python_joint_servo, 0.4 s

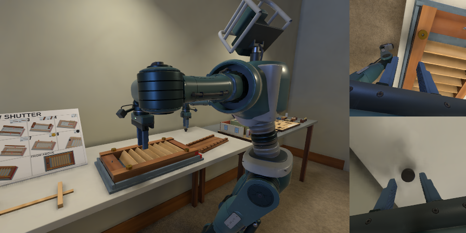R joints 68 34 -66 47 -110 86 132, 598 -350 50, 0 0 -100, -85 53 0, 46. L joints 83 88 -85 126 -92 88 -71, 330 370 162, 0 0 -100, 95 -32 0, 37. Torso joints 426. Base. Camera -134 777 388, 59 -78 -19, -80 -60 0
right.servo_j([1.190, 0.588, -1.158, 0.819, -1.926, 1.496, 2.312])
right.gripper.move(0.046)
left.servo_j([1.451, 1.537, -1.488, 2.198, -1.599, 1.542, -1.238])
left.gripper.move(0.037)
torso.move(0.426)
base.move(0.000, 0.000, 0.000)

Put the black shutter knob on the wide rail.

right.servo_j([1.158, 0.557, -1.166, 0.759, -1.934, 1.440, 2.288])
